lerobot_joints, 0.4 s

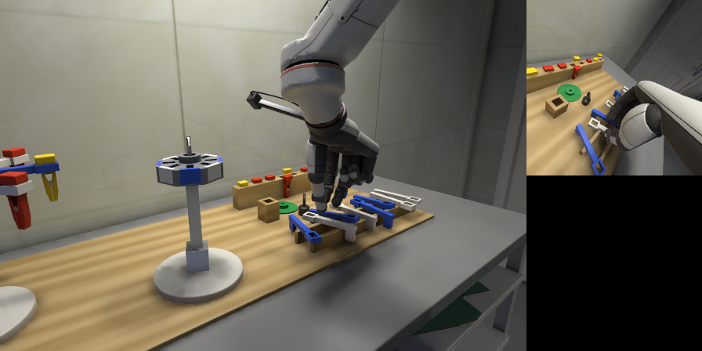R joints -24 20 116 -74 56 111, 612 87 90, 12 -1 -99, 54 -84 7, 18, tips 21 47 177, 33 86 178, 9 87 177, -14 57 94, -31 56 84. Torso joints 461. Base. Camera 64 407 329, 91 -31 -29, -33 -94 -2
{"j1.pos": -23.5, "j2.pos": 20.2, "j3.pos": 116.4, "j4.pos": -73.7, "j5.pos": 55.7, "j6.pos": 110.5, "grip.pos": 13, "thumb_x.pos": 21.1, "thumb_y.pos": 46.7, "thumb_z.pos": 176.6, "index_x.pos": 33.4, "index_y.pos": 86.3, "index_z.pos": 178.0, "middle_x.pos": 8.8, "middle_y.pos": 86.5, "middle_z.pos": 177.4, "ring_x.pos": -14.1, "ring_y.pos": 56.8, "ring_z.pos": 93.7, "little_x.pos": -30.5, "little_y.pos": 55.5, "little_z.pos": 84.3, "t1.pos": 461.1, "forward.pos": 0.0, "left.pos": 0.0, "turn_left.pos": 0.0}

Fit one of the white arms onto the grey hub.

{"j1.pos": -23.6, "j2.pos": 23.7, "j3.pos": 116.8, "j4.pos": -76.2, "j5.pos": 53.5, "j6.pos": 115.9, "grip.pos": 14, "thumb_x.pos": 21.0, "thumb_y.pos": 46.8, "thumb_z.pos": 176.7, "index_x.pos": 33.5, "index_y.pos": 86.5, "index_z.pos": 178.0, "middle_x.pos": 8.7, "middle_y.pos": 86.7, "middle_z.pos": 177.5, "ring_x.pos": -14.1, "ring_y.pos": 56.9, "ring_z.pos": 93.4, "little_x.pos": -30.2, "little_y.pos": 55.5, "little_z.pos": 84.2, "t1.pos": 461.1, "forward.pos": 0.0, "left.pos": -0.1, "turn_left.pos": 0.0}
